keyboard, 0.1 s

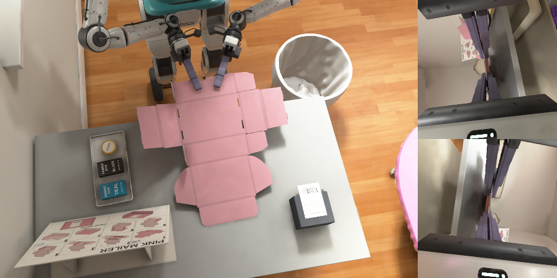R -18 1205 631, 39 23 -89, 4 -97 -23, 2. L 55 1205 643, -30 21 -93, -4 97 23, 6. Base. Camera 2083, 2 94 33, 100 -2 0

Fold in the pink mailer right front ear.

R> x2 L> z17
